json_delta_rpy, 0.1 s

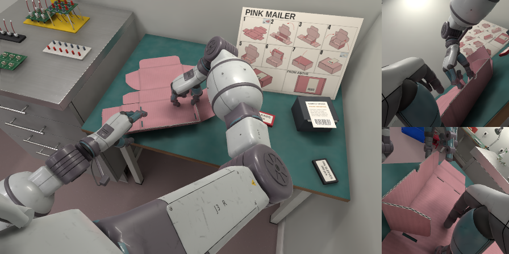R 706 -217 24, 10 4 -99, -34 94 1, 23, tips 21 28 153, 22 88 155, 8 54 93. L 529 -88 60, 63 -17 -76, -68 34 -65, 56, tips 21 -6 153, 21 -111 155, 9 -54 93. Base. Camera 103 -372 740, 56 12 -82, 21 -98 0

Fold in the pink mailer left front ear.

{"right": {"grip": 0.20}, "left": {"position": {"x": 1.0, "y": -0.5, "z": 0.0}, "grip": 0.48}}
